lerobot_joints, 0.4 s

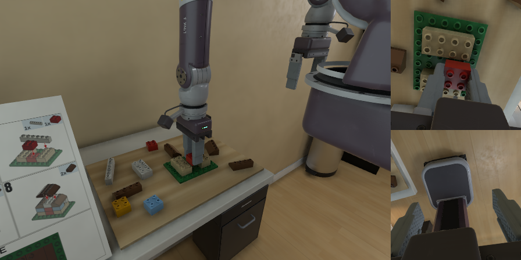R joints -15 15 19 127 0 20 15, 330 -115 228, 0 0 -100, 0 -100 0, 94. L joints 8 43 33 101 1 3 -95, 378 231 54, 0 0 -100, -100 -6 0, 31. Torso joints 805. Base. Camera -39 471 379, 77 -45 -45, -51 -86 1
{"right_j1.pos": -15.3, "right_j2.pos": 14.6, "right_j3.pos": 18.5, "right_j4.pos": 127.4, "right_j5.pos": 0.0, "right_j6.pos": 19.5, "right_j7.pos": 15.3, "right_grip.pos": 100, "left_j1.pos": 7.6, "left_j2.pos": 43.4, "left_j3.pos": 33.0, "left_j4.pos": 100.7, "left_j5.pos": 0.7, "left_j6.pos": 3.0, "left_j7.pos": -94.6, "left_grip.pos": 33, "t1.pos": 805.1, "forward.pos": 0.0, "left.pos": 0.0, "turn_left.pos": 0.0}

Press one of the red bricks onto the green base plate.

{"right_j1.pos": -15.3, "right_j2.pos": 14.6, "right_j3.pos": 18.5, "right_j4.pos": 127.4, "right_j5.pos": 0.0, "right_j6.pos": 19.5, "right_j7.pos": 15.3, "right_grip.pos": 100, "left_j1.pos": 7.7, "left_j2.pos": 44.8, "left_j3.pos": 33.4, "left_j4.pos": 99.6, "left_j5.pos": 1.0, "left_j6.pos": 2.2, "left_j7.pos": -95.0, "left_grip.pos": 13, "t1.pos": 805.1, "forward.pos": 0.0, "left.pos": 0.1, "turn_left.pos": 0.0}
